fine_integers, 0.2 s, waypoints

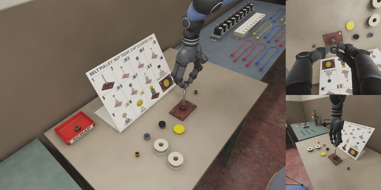R 587 -245 182, 0 1 -100, 35 94 1, 20, tips 0 -22 176, 15 20 177, -15 21 178. Base. Camera 277 385 743, 49 -55 -67, -78 -62 -7
58712,-24453,18185,-5638,-30873,-199,1967,0,-2177,17614,1517,2003,17718,-1517,2077,17831,0,0,0

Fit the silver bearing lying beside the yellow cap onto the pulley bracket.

58836,-24610,17185,-5626,-31013,-17,472,0,-1577,17414,1517,1703,17618,-1517,1477,17631,3,-13,1
